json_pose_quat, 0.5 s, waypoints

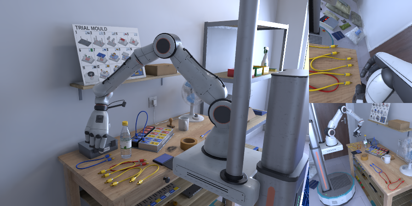R 576 249 132, 22 -5 -97, -72 67 -19, 13, tips 24 42 155, 25 91 156, 9 62 106, -14 57 94, -30 55 85. Base. Camera -327 843 641, 66 -71 -25, -74 -68 0
{"arm": {"position": [0.576, 0.249, 0.132], "rotation": [0.091, -0.401, 0.909, -0.066], "gripper": 0.013, "thumb": [0.024, 0.042, 0.155], "index": [0.025, 0.091, 0.156], "middle": [0.009, 0.062, 0.106], "ring": [-0.014, 0.057, 0.094], "little": [-0.030, 0.055, 0.085]}, "base": [0.000, 0.000, 0.000]}

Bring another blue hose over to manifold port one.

{"arm": {"position": [0.597, 0.244, 0.058], "rotation": [-0.026, -0.502, 0.841, -0.199], "thumb": [0.025, 0.041, 0.155], "index": [0.024, 0.091, 0.156], "ring": [-0.013, 0.057, 0.094]}}
